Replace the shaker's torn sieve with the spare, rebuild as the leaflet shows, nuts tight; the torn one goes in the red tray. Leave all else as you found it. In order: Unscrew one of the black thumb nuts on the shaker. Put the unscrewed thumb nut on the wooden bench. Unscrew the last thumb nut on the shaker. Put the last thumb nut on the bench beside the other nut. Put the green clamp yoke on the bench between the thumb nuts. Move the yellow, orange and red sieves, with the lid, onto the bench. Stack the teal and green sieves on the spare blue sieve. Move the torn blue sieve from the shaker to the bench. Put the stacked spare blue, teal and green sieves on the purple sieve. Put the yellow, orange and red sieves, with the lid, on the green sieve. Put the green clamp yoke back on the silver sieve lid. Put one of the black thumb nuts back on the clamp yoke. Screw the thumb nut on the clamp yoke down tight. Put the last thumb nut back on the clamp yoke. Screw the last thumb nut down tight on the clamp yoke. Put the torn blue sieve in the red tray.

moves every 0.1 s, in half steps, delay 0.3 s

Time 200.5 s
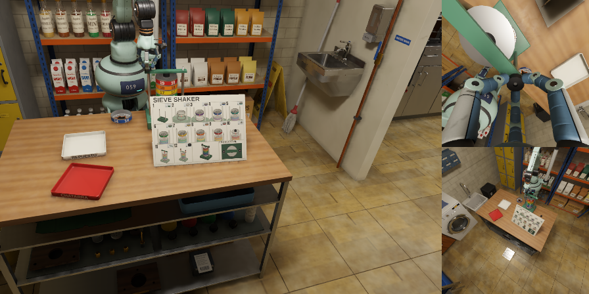C534 R426638611500600500414500449025t500479646i518510646m482510646e389538680

R500498500500618503500
R500500500500608503500
R500500500500566500500
R500498500500522500500
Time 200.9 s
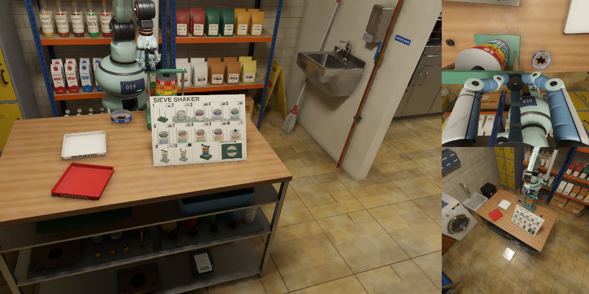C534 R426638611500600500406500534025t500479646i518510646m482510646e389538680

R500498500500504500500
hold
Rt500509496i488493494m512492494
R500498500500498500500t500503499i496498499m504497499
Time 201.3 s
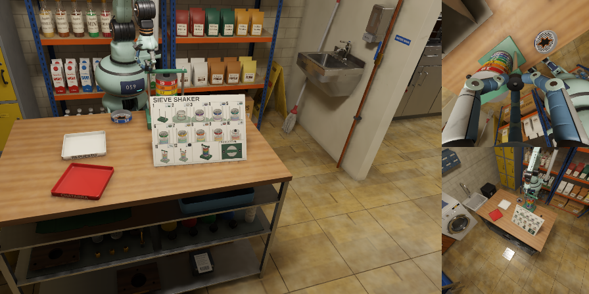C534 R426638611500600500435500576025t500479646i518510646m482510646e389539680

R500498500500496500500t500499500i501501500m499501500
R500500500500492500500t500497500i503501500m497502500
R500500500500480500500t500495500i504502500m496502500
R500500500500442500500
